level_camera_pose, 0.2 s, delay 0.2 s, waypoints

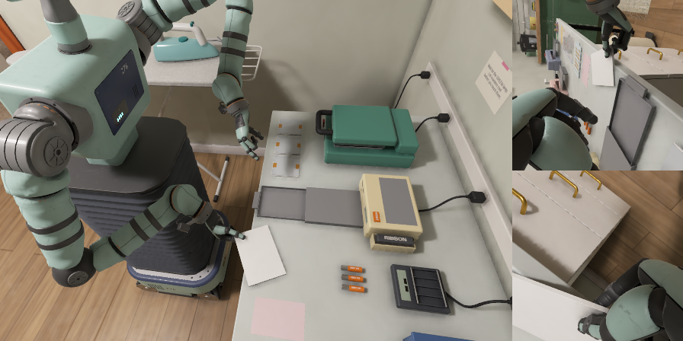R -91 715 357, 94 0 -35, 0 100 -1, 0, tips 13 33 104, 14 44 105, 5 37 60. L -35 598 596, 60 80 -10, 16 0 99, 51, tips 13 4 104, 13 -83 105, 5 -37 63. Camera 719, -5 76 64, 100 7 0
R477679339594500465500600499000t500500500i500500500m500500500 L491650399560580490516500599051t500500500i500500500m500500500

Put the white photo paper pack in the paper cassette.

R477676339594500465499600499000t505533480i507468478m500500496 L491650399560579491515500599052t500501500
